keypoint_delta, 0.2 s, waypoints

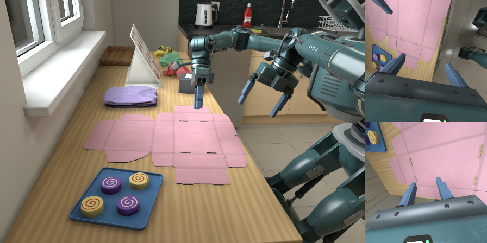R 67 370 898, -3 90 -43, -6 43 90, 50. L 236 318 778, -37 93 5, 93 37 4, 100. Base. Camera 488, 2 43 90, 100 -4 0

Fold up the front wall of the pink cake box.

R480546519495495505500473436 L499536526500500500500499500 B500500500
